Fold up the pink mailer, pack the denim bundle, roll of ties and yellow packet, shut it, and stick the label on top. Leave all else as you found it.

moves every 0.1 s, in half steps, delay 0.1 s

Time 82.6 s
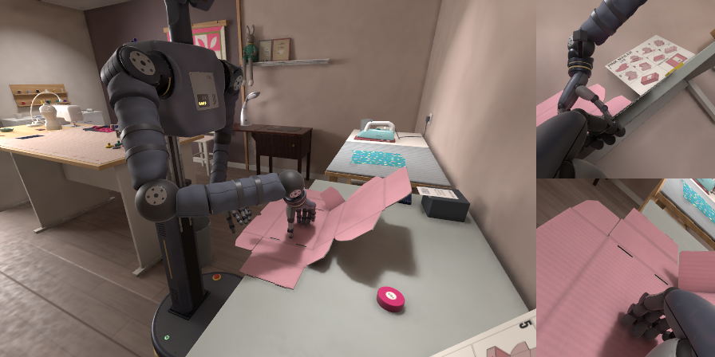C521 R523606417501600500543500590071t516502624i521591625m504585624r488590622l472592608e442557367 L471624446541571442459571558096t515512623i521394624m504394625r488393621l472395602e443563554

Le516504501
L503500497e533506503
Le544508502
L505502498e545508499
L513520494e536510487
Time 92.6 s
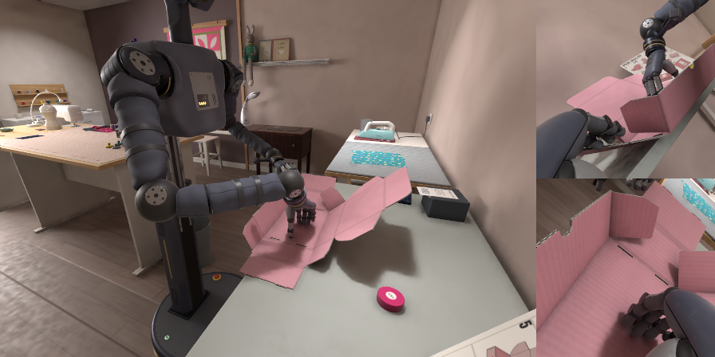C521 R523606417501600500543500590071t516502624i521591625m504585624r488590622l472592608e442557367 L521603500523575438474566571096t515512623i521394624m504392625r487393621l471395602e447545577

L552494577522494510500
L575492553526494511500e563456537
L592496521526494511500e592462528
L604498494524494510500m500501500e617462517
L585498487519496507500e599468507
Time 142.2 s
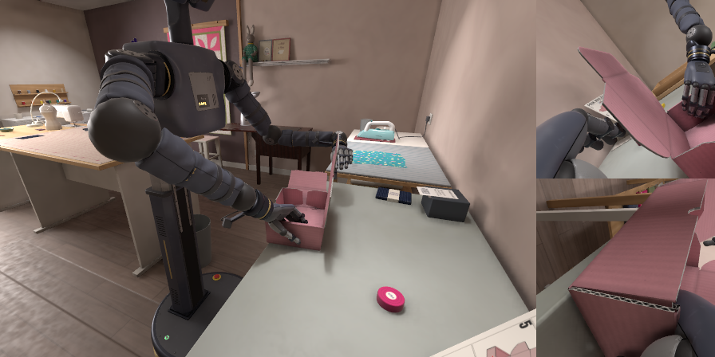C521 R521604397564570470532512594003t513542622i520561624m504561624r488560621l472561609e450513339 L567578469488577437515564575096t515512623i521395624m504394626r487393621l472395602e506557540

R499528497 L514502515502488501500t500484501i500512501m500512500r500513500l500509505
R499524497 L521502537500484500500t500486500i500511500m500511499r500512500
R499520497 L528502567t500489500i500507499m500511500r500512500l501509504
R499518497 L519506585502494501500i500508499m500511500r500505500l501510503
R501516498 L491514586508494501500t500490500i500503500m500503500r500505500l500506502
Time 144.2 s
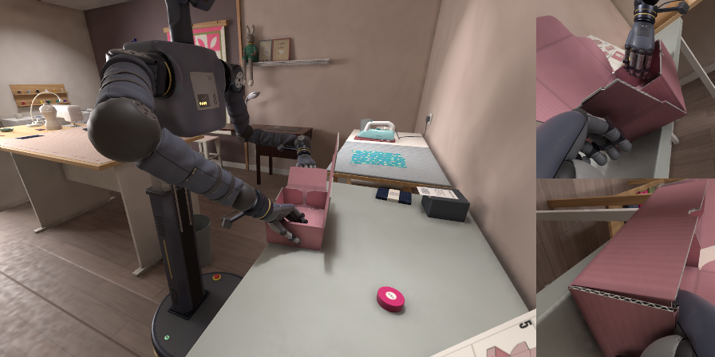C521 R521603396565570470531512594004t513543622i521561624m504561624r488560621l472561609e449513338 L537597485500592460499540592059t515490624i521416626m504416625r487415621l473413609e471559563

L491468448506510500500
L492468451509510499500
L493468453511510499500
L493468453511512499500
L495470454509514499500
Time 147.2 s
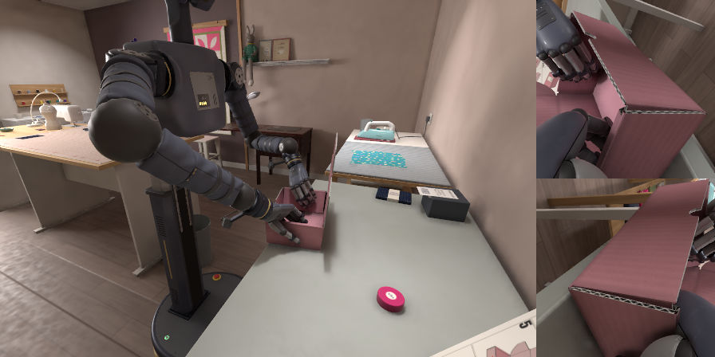C521 R521603397565569469532513594004t513542622i521561624m504561624r488560621l472561609e449513339 L537601454557581490528493596042t515477624i521418625m504422625r487431622l472431609e483564550

L510514508498502468500t500496500r500499500l500505500
L507508505500502481500t500496500l500505500
Lt500496500l500505500
Lt500496500i500501500l500505500
Lt500496500l500505500
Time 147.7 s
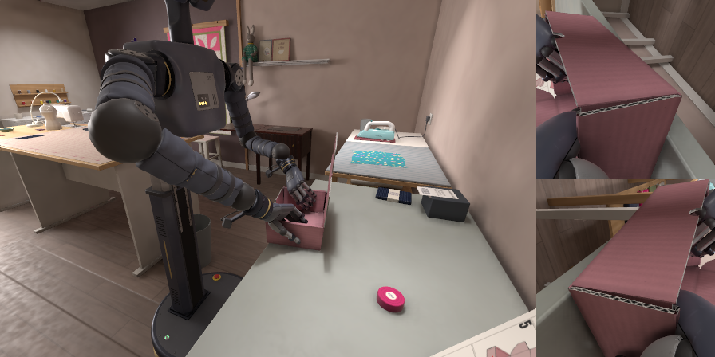C521 R521603397565569469532513594004t513542622i521561624m504561624r488560621l472561609e449513339 L539602455571569488527488595037t515471624i521417625m504422625r487430622l472439609e476565552

L504502501l500505500
L506500502t500497500i500501500l501500500
L506498502t499497500
L506496500t499497500i500501500
L504496499t500497500i500501500
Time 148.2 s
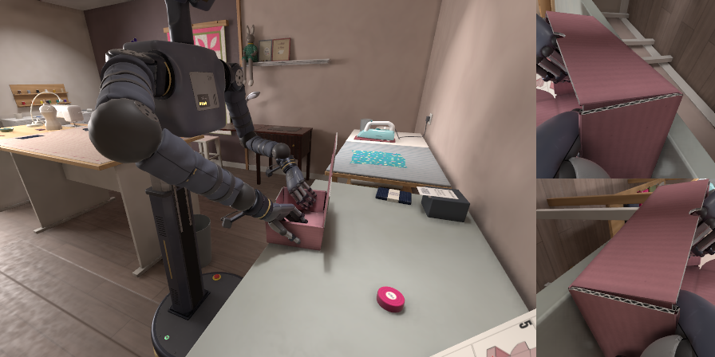C521 R521603397565569469532513594004t513542622i521561624m504561624r488560621l472561609e449513339 L539602455572569488528487595032t515466624i521416625m504422625r487430622l473440610e476564552

L504494499t500497500i500501500
L504494501t500496500
Li500501500
L504498499t500497500
Lt500497500i500501500
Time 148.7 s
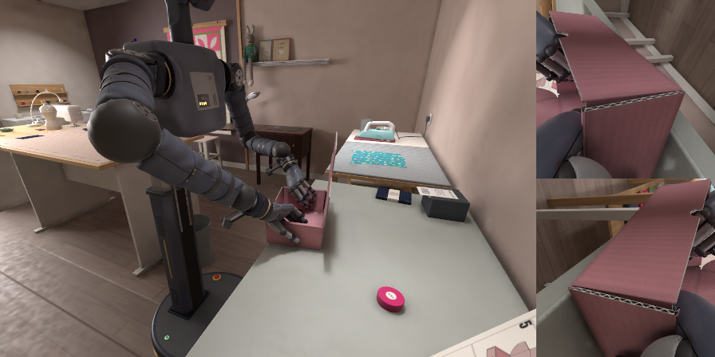C521 R521603397565569469531512594004t513542622i521561624m504561624r488560621l472561609e449513339 L539601455572569488528487595028t515461624i521416625m504421625r487429622l473440610e476564553

Lt500496500
Lt500497499i500503500m500502500r500495500l499489500
L503500499t502482492i500512500m500506499l499483500
L503498499t504469482i499520497m500511497
L501496498t503474486i499516498m500509498l500492499
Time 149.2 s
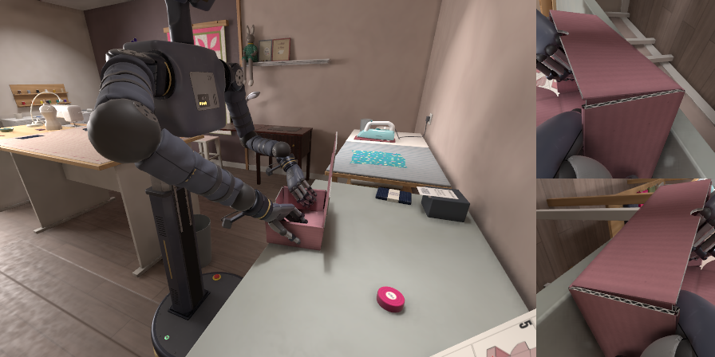C521 R521603397565569469531512594004t513542622i521561624m504561624r488560621l472561609e449514339 L539600456572569488527487595021t515456623i521418625m504423625r487425622l472427610e476564553

L501496496t503476487i499516498m500509498r500505499l500499499
L501496496t503474487i500516498m500509498
L501496498t503476488i500515498r500503499l500502500
L501496498t504472485i499517498m500509498r500497500l500501500
Lt503476487i499514498m500508498
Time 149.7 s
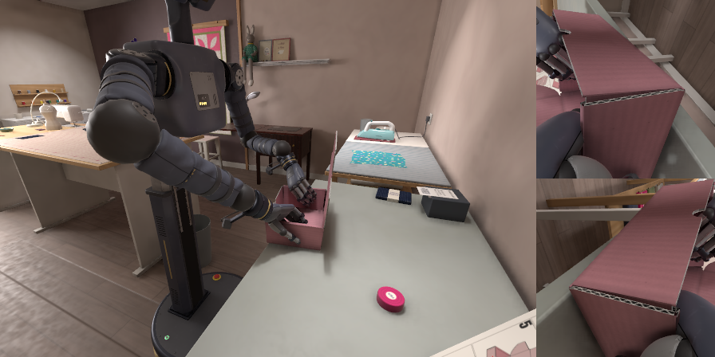C521 R521603396565569470531512594004t513542622i521561624m504561624r488560621l472561609e449514338 L539599456571569489527487595018t515455623i521420625m504425625r487429621l472424609e477564553

Lt503475486i499514498r500498501l500499500
Lt504471483i499516497m500508497r500504500
Lt505468480i499518496m501510497
Lt505466479i499519496r501500500l500501500
Lt505466479i500519496m500511497r500497500l500503500
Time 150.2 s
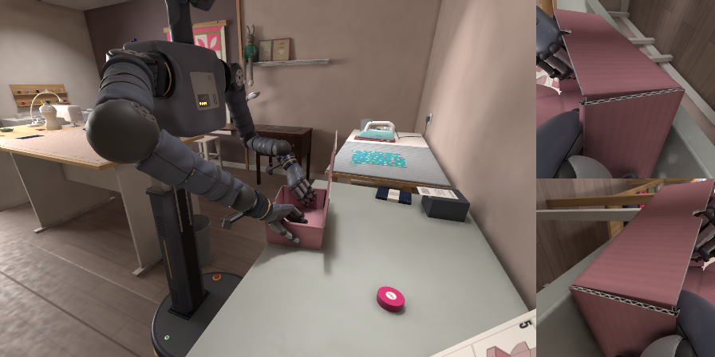C521 R521603396565569470531512594004t513542622i521561624m504561624r488560621l472561609e449514338 L539599456571569489527487595015t515454623i521423625m504426625r487430621l473424609e477564553

Lt505466479r500499500
Lr500504499
Lr500505499l500499500
Lr500502500
Lr500496501
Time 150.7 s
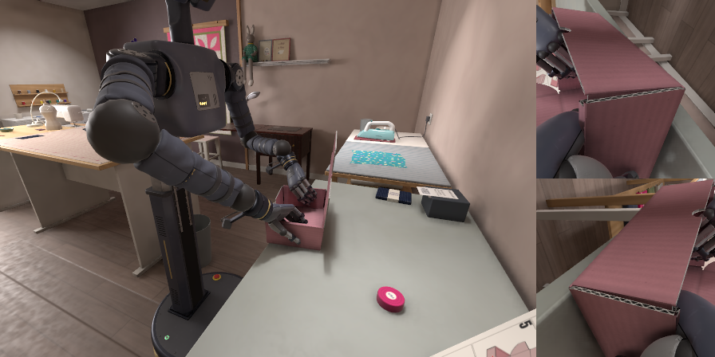C521 R521603396565569470531512594004t513542622i521561624m504561624r488560621l472561609e449514338 L540599456571570490526487596010t516453622i522426625m504429624r488431620l473426609e477564552

L498498495l500501500
L498496495
L498494493r500503499
Rt508534479r500496499 Lr500505499l500499500
L498494495
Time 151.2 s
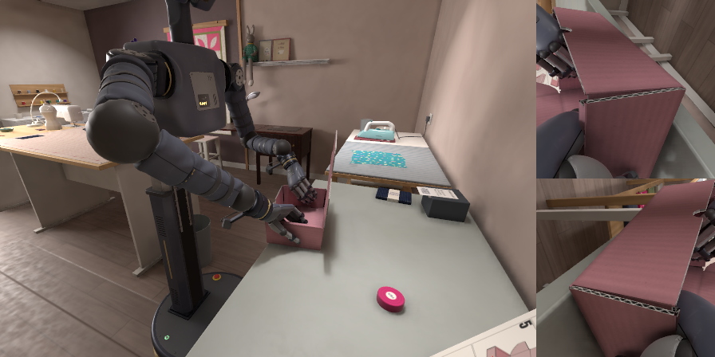C521 R521603396565569470531512594004t513542622i521561624m504561624r488560621l472561609e449514338 L540599456571570490526487596010t516453622i522427625m504429624r488429621l473426609e477564552

Lr500498501
Lr500495501l500501500
L499498496t504467480r500496501
Lm501507498r500499500
Lr500504499
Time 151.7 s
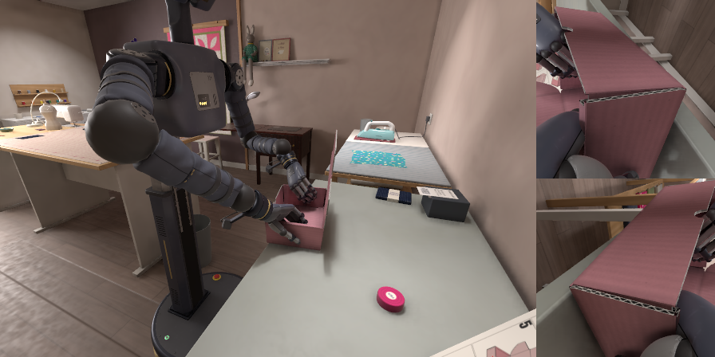C521 R521603396566569470531512594004t514542622i521561624m504561624r487560621l472561609e448514338 L540598456571570490526486596009t516453623i522428625m504430624r488427622l473426609e477564552

Ll500499500
Lr500502500
Lr500497501
L498498495l500501500
L498496495t503468480
Lr500500499
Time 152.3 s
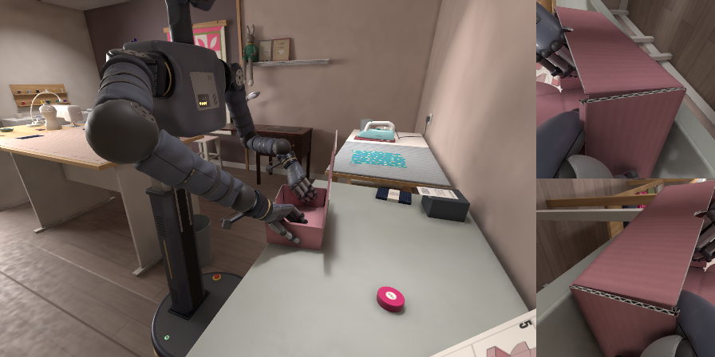C521 R521603396566569470531512594004t514542622i521561624m504561624r487560621l472561609e448514338 L540598456571569490526486596009t516452623i522428625m505430624r488428622l473426609e477564552

Lr500502499l500499500
Lr500503499
Lr500503500
Lr500501500l500501500
Lr500497501
L499500496r500496501
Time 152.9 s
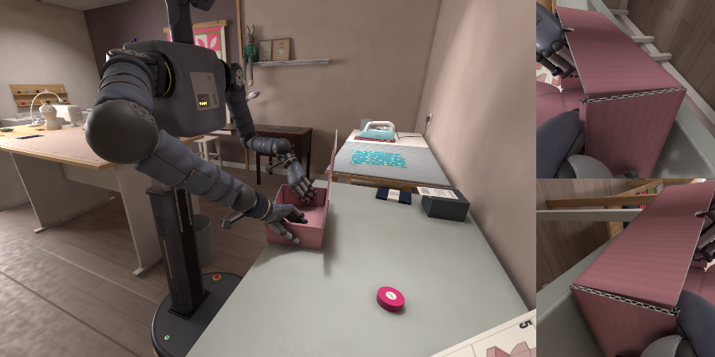C521 R521603396566569470531512594004t514542622i521561624m504561624r487560621l472561609e448514338 L540598456571569491526486596009t516453623i522428625m505430624r488431621l473426609e477564552

L499508496l499500500
L497514497r500501500
L497520497r500503499l500499500
L498520495
L498520493t503469480r500499500
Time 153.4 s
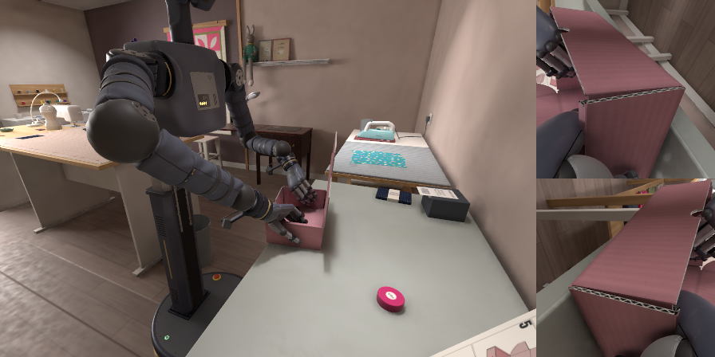C521 R521603397565569470531512594004t514542622i521561624m504561624r487560621l472561609e449514338 L540601456571569490526487596008t516452623i522428624m505430624r488429621l473426609e477564552

L496522492498502499500
L496528492i499512497r500499500l500501500
L498534493t505466478i499513497r500501500
L498542495i499512497m500505498r500502500
L499548496l500499500
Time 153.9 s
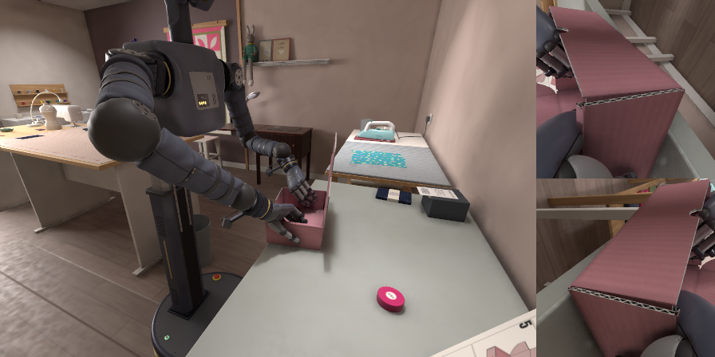C521 R521603397565569469532513594004t514542622i521561624m504561624r487560621l472561609e449514339 L540602456571570489526489596007t515453623i521431624m505432624r488429621l473426609e476564552

Lr500498500
hold
Ll500501500
Lr500503499
Lr500505499
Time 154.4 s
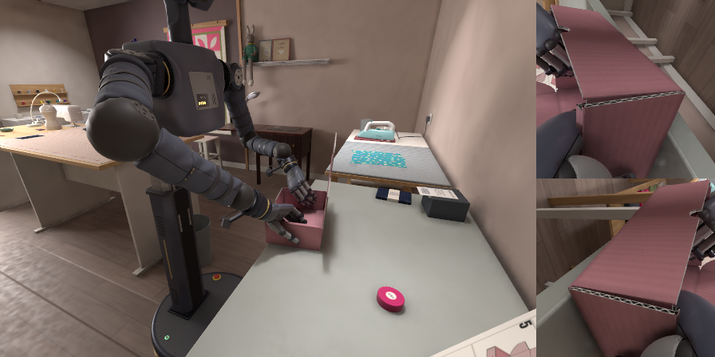C521 R521603396565569468532513594004t514542622i521561624m504561624r487560621l472561609e449514339 L539602456570571489526490596007t513454623i520431624m504432623r488428621l473426609e477564552

Lr500504500l499500500
Lr500498501
L499538497r500495501l500499500
L501532498l500499500
L501526498r500499500
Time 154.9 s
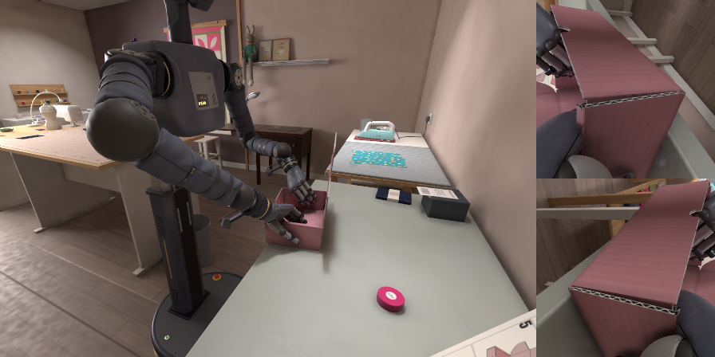C521 R521603396565569468532513594004t514542622i521561624m504561624r487560621l472561609e449514339 L539602456570571489526489596007t513453623i520431624m504432623r488428621l473426609e477564552

L499520497r500504499
L499514496l500501500
L499512496r500501500
L499508497r500496501
L499506497l500499500
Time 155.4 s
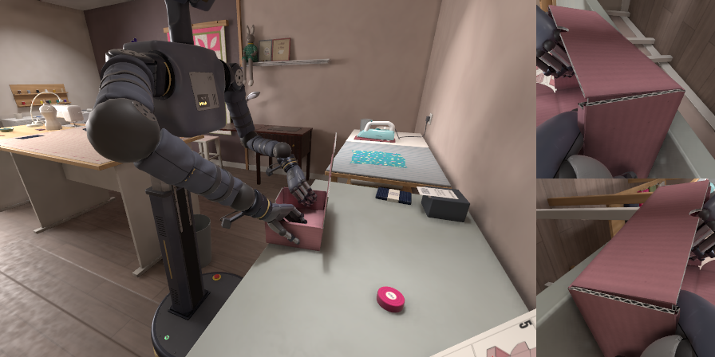C521 R521603396565569469532513594004t514542622i521561624m504561624r487560621l472561609e449513338 L540602456570570490526488596007t515452622i520430624m504431624r488429621l473426609e477564552

L499504496t506467478r500498500
L498502495r500503499e490502499
L498500495i500512497r500505499l500501500
L498498495t505468479
Lr500498501
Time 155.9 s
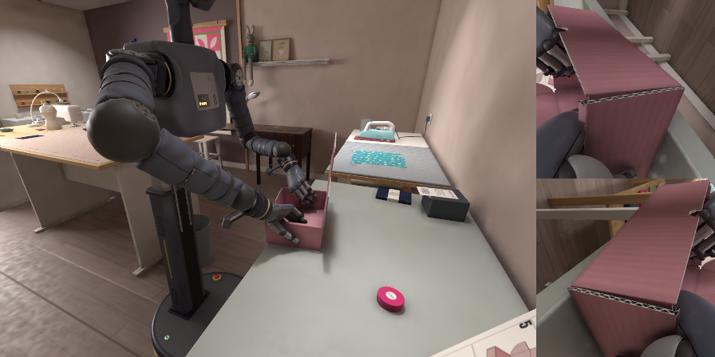C521 R521603396565569469532513594004t514542622i521561624m504561624r487560621l472561609e449513338 L540601456571570491526487596004t516451622i521432624m505432623r488431621l473426609e476565552

L498500493t504464479i500514496m500508498r500503500l500503500
Lr500504499
hold
Lt504464477r500501500l500502500
Li499514496l500502500
L498504493
L498510493r500499500l499500500
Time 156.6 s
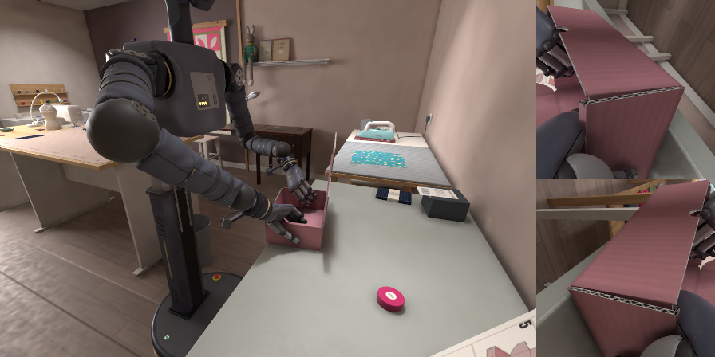C521 R521603396565569469531513594004t514542622i521561624m504561624r487560621l472561609e449513338 L540601456571569491526487596004t516451623i521432624m505433624r488433621l473430609e476565552

L498518493l500499500
L500526494
L500534494t506463477r500501500
L500542494t506463476r500502500
L499546496l500501500
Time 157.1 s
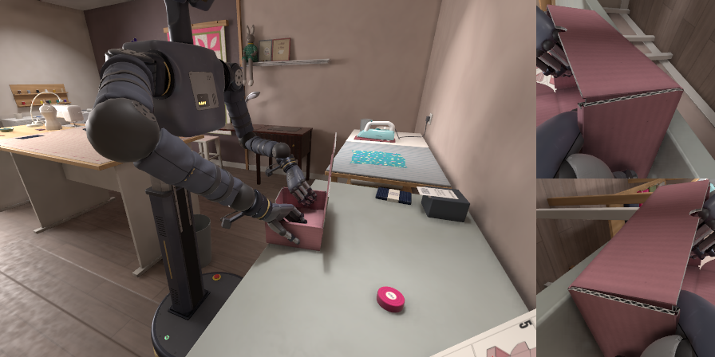C521 R521603396565569469532513594004t514542622i521561624m504561624r487560621l472561609e449514339 L539602456571569490525488596004t514452623i521433624m504433624r488433621l473430609e475565552

L501548496m500506498r500499500
L501546496r500497501
Li500512496l500499500
Lr500501500
Lr500501499
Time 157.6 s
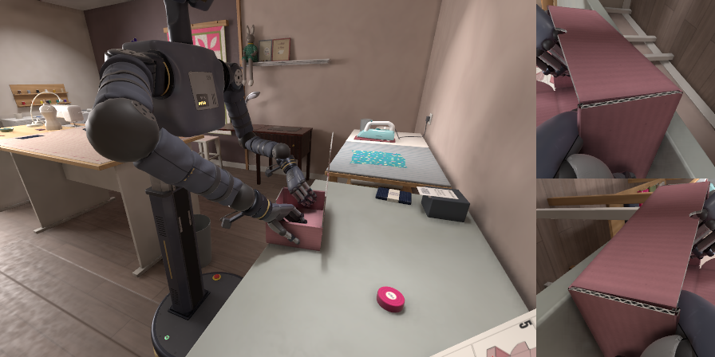C521 R521603396565569469532513594004t514542622i521561624m504561624r487560621l472561609e449514339 L539602456570570490525489596004t512452624i520433624m504434624r487432622l473430609e476565551

Ll499501500
R502512501 L501540496
R502508501 L501528496r500502500
R504504499 L505516493501508496500l500499500
R511504493503502499500 L520514486501512496500r500501500l500498500
R519504488501508498500 L538514475499516496500r500497501
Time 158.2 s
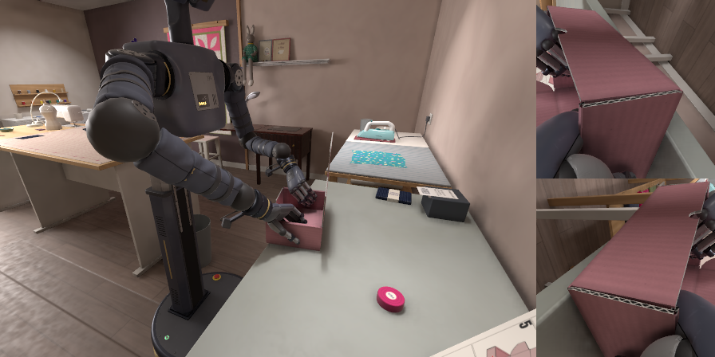C521 R521603396565569469531513594004t514542622i521561624m504561624r487560621l472561609e449513338 L539602456570571490525488596004t513452624i521433624m504434624r488434621l472430609e476565552

R529504483501514498500 L557516465499520496500l500501500
R538504481501516498500 L568516462499522497500t507463477r500499500e581480479
R537504485503514499500 L562516467498520499500e573480479
R529504491501508498500 L547516474498516499500r500502499l500499500e552482484
R517504495501504498500 L524516485m500507497
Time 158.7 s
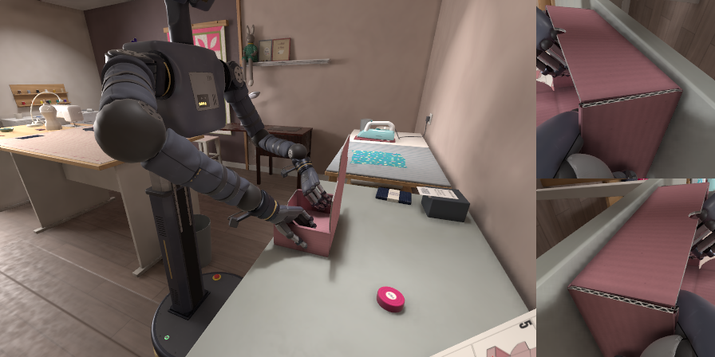C521 R527603391561569461543512589004t514542623i521561624m504561624r487560621l472561609e451514340 L553602448569570482537487592004t514451623i521432624m504433624r488432621l472430609e493562547

Rt506535479 L506516494499508497500r500502500
Ll500501500
R504504501 L499516496
Lr500498500
Re482520498
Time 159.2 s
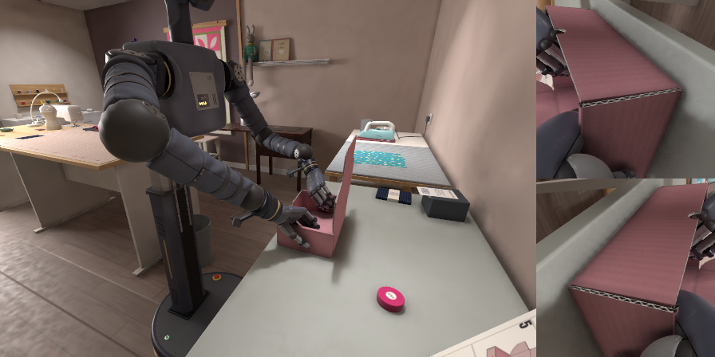C521 R528603390560569459546513588004t514542623i521561624m504561624r487560621l472561609e452514340 L556602446569570480540487591004t514451623i521432624m504433624r487434621l473430609e497560546

Re465536496
Re458548500 Lr500503500l500499500
Re453550501
Re454548503
Re458546506 Lt507463476r500497500l500501500
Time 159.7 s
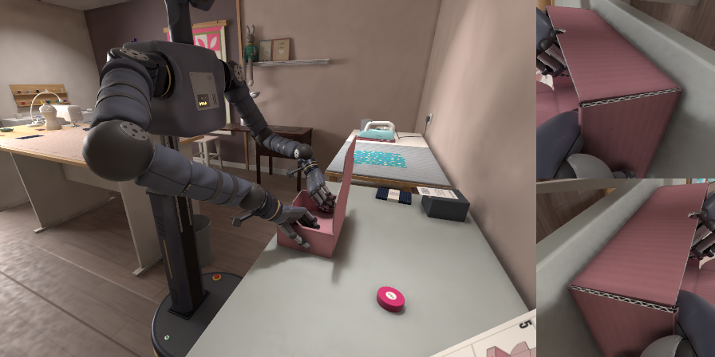C521 R528603390560569459546513588004t514542622i521561624m504561624r487560621l472561609e445521339 L556602446569570480540487591004t514451623i521432624m504433624r487434621l473429609e497560546

R504506501e458548511
Re459548513
Re461546516 Lr500503499l500499500
Re462546519 Lr500505499
R503506503e463546521
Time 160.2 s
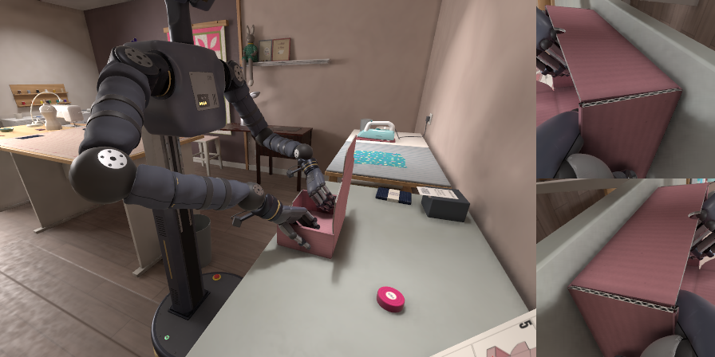C521 R528603390560569459546512588004t514542622i521561624m504561624r487560621l472561609e435532342 L556602446569570480540487591004t514451623i521432624m504433624r487433621l473430609e497560546

Re464546524 Lr500500501l500501500
R503506503500496500500t505531482i499483493e465546528 Lt506466479i500512496m500506498r500498501l500501500
Rt502515494i500492498m500497499r500498500e475536523 Lt502484493i500505499m500503499r500499500
R503504503t500499500i500501500m500501500r500501500 Lt500501500i500499500m500499500r500501499l500499500
Rt500499500i500502500m500502500r500502500l500502500 Lt500502500i500498500m500498500r500499499l500497500
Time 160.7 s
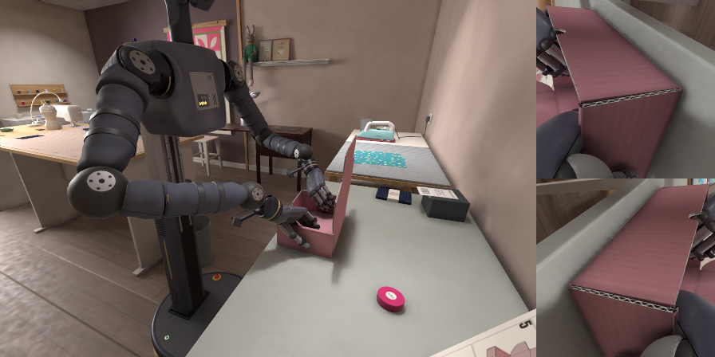C521 R528603390559569459545513588005t514541623i521561625m504561624r487560621l472561609e426542347 L556602446569570479540487591005t514452624i521432624m504433624r487433621l473430609e497560546

R504504501t500498500i500503500m500503500r500504500l500504500 Lt500502499i500497500m500497500r500497500l500496500
Rt500498499i500504500m500504500r500505500l500505500 L500514500t500501499i500495500m500496500r500495500l500495500
Rt501486500i500510500m500510500r500510500l500510500 Lt501515500i500490501m500490501r500490501l500492500
Rt501474500i500518500m500518501r500515500l501515500 Lt502533499i500481501m500482501r500485501l500484500
Rt501473501i500520501m500519501r500513501l499519500 Lt502535499i500481501m500481501r500484501l500486499
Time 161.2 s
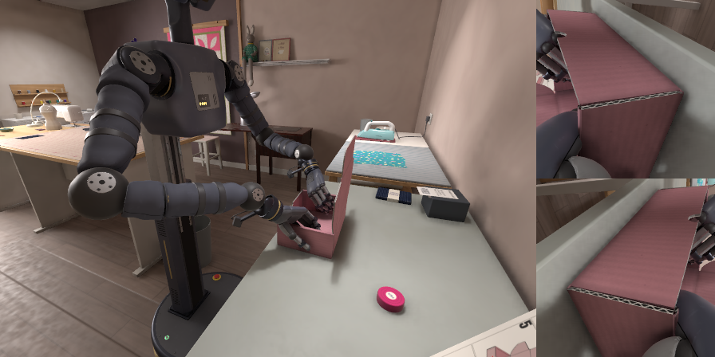C521 R529603391560569460545513588024t514530623i521570625m504570624r487569621l472570610e426543347 L556602445568570477542488590026t514464624i521423625m504424624r487425621l473421609e497560546

Rt500484501i500511501m500511501r500513500l500513500 Lt501521499i500489500m500489500l500494500
Ri500503500r500508500l500507499 Lt500506500i500498500m500498500r500497500
Li500504500m500504500r500502500l499501500
Li500505500m500506500l499499499
Li500506500m500504500l499500500
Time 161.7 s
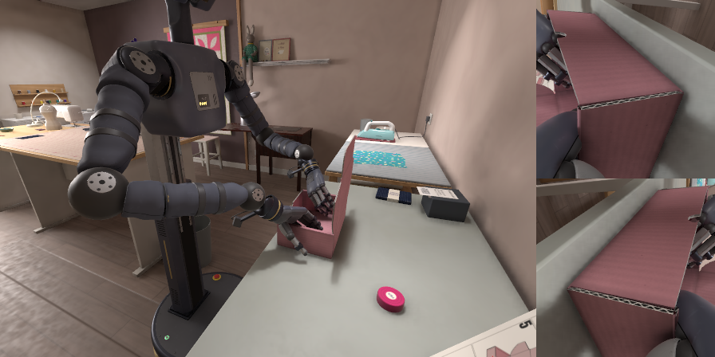C521 R529603391560569460545512589060t514509624i521584625m504584625r487584621l472587609e426543347 L556602445568570477542488590064t515491624i521411625m504413625r487414622l473412609e498560546

Ll500501500
L501510504
R503498499 L501508503
R501490498 L501500503
R500480500500500500500 L501488504501500498500
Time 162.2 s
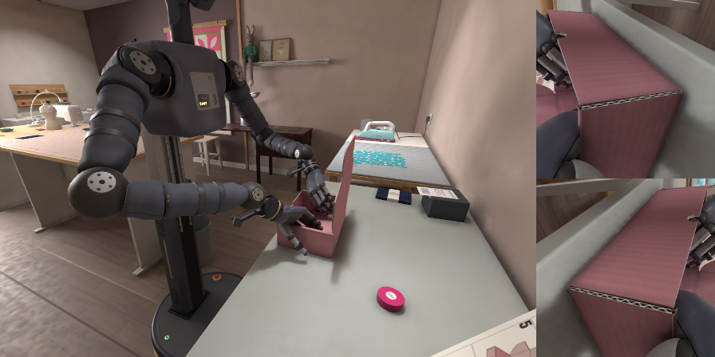C521 R529603390560569460545513589060t514509624i521584625m504584625r487584621l472587609e426543347 L556602445568570478542488590060t515491624i521415625m504415625r487415622l472413609e498560546

R499468502506500506500 L497474503502498507500
R495462502512498513500 L491464501503498516500
R494462500517498519500 L485464501504496525500
R491464501521500524500 L484466503507496530500
R489464501522500527500 L483464505506494532500
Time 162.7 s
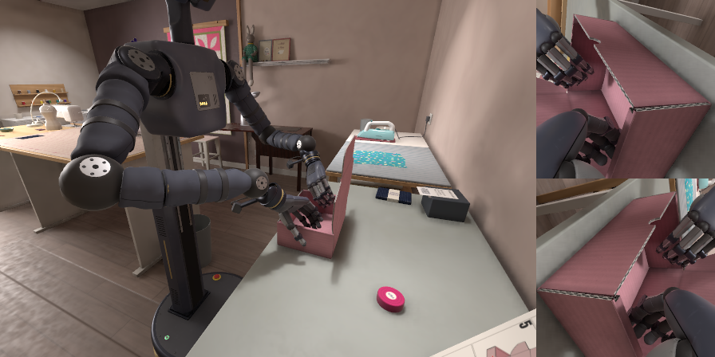C521 R527595391552579467543509590060t514509624i521584625m504584625r487584621l472587609e429535342 L553595446558579481541491591060t515491624i521416625m504415625r487415622l472413609e500558546

R487462500523502525500 L487460508503494533500
R484460497523506525500 L488460511503492533500
R480458495524510523500 L490458516503490533500
R481456493522512522500 L493456519504488531500
R481458493522512522500 L493458519504488531500
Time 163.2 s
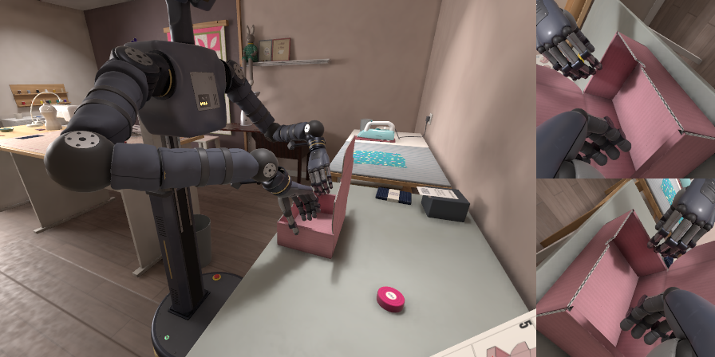C521 R522585391532593483546500589060t514509624i521584625m504584625r487584621l472587609e431525337 L549585449533593487536500593060t515491624i521416625m504415625r487415622l472413609e507554545

R487470495516508516500 L495470513503492522500
R494488498 L500488506501496511500
hold
hold
R500500500 L509496541497492501500
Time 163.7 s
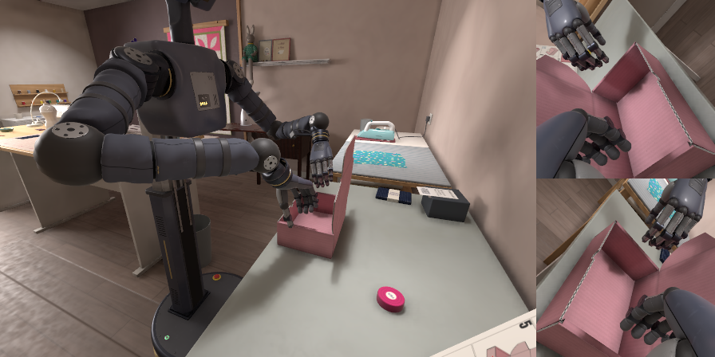C521 R520580390522597490551497586060t514509624i521584625m504584625r487584621l472587609e430521336 L548580452521597490531503595060t515491624i521416625m504415625r487415622l472413609e510552545

L518490582495484502500e468486569
L522486603493480502500
L522488603492478504500
L523488599494480504500
L523488597495480502500
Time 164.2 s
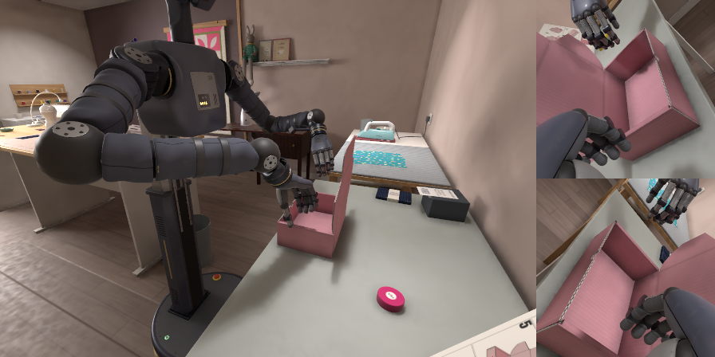C521 R520580390522597490551497586060t514509624i521584625m504584625r487584621l472587609e430521336 L552577474521597488516509598060t515491624i521416625m504415625r487415622l472413609e502548561

L523492597495482502500
L525496600497486503500
L525498600497490503500e467466546
L527502600499492502500e469474536
L527506598499494502500e473476529
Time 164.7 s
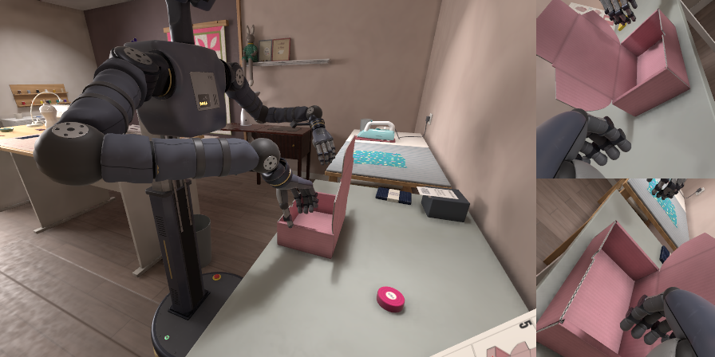C521 R520580390522597490551497586060t514509624i521584625m504584625r487584621l472587609e430521336 L559575500520597486502514599060t515491624i521416625m504415625r487415622l472413609e492537578

L528506596500496500500e477478524
L528506596500496500500
L525506598499496502500
L527506598499496502500
L530508597
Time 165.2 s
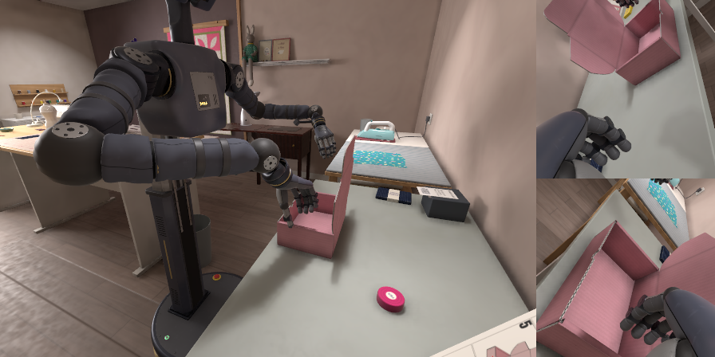C521 R520580390522597490551497586060t514509624i521584625m504584625r487584621l472587609e430521336 L566577526520597485498515599060t515491624i521416625m504415625r487415622l472413609e486532583

L533512594505502498500
L538516592509506493500
L541520588510512489500
L542522580510516489500
L527514550509512493500
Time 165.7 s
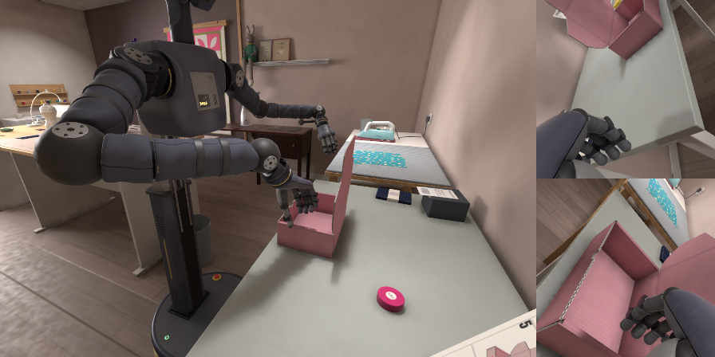C521 R520580390522597490551497586060t514509624i521584625m504584625r487584621l472587609e430521336 L575581551525596489505510599060t515491624i521416625m504415625r487415622l472413609e490531583

L511506517
hold
hold
hold
hold
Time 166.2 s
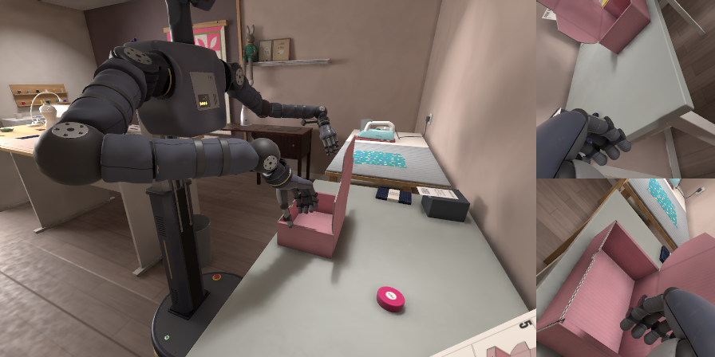C521 R520580390522597490551497586060t514509624i521584625m504584625r487584621l472587609e430521336 L578582555526596491508507599060t515491624i521416625m504416625r487415622l472413609e494530581

B500500496
B500500484
B500500465
R497500497 L499498496 B500500448
B500500438
